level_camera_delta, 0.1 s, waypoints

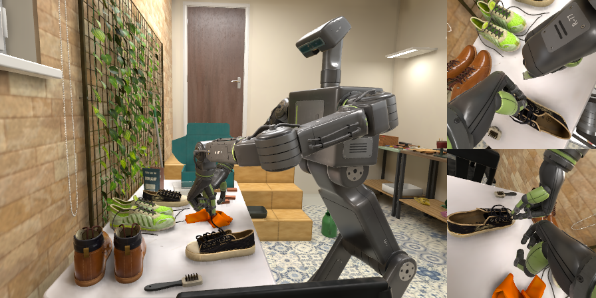R -25 351 991, -1 100 -1, -67 -1 -74, 5, tips 18 33 106, 18 62 108, 7 43 74, -10 41 66, -22 39 59. L -36 339 903, 45 89 -5, 78 -42 -47, 0, tips 13 -40 124, 16 -52 126, 6 -44 69, -10 -41 62, -21 -40 56. Base. Camera 467, 0 13 99, 100 -2 0

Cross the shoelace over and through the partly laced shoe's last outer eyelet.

R500500500501500499501t499500501i500499500m500500500r500500500l501500499 L500500500t505486495i503516494m500500497r500500497l500500498 B499500500
